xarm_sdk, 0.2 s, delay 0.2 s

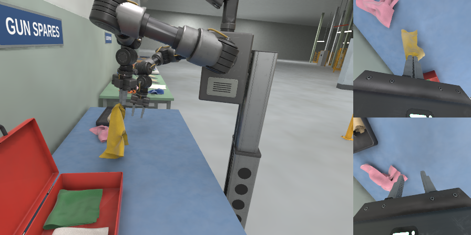R 517 -163 925, 17 4 -98, -96 -23 -18, 44. L 484 130 1082, 13 -5 -99, -92 37 -14, 2. Base. Camera 78 1049 1351, 15 -94 -32, -98 -18 7
right.set_servo_cartesian([516.7, -162.8, 925.2, -169.8, 0.0, -76.2])
right.set_gripper_position(342)
left.set_servo_cartesian([483.8, 130.1, 1081.5, -172.2, -0.1, -111.9])
left.set_gripper_position(12)
base.move(0.0, 0.0, 0.0)

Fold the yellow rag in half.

right.set_servo_cartesian([516.9, -163.0, 925.9, -169.8, 0.0, -76.2])
left.set_servo_cartesian([490.9, 127.7, 1139.3, -169.5, -0.4, -111.9])
left.set_gripper_position(0)
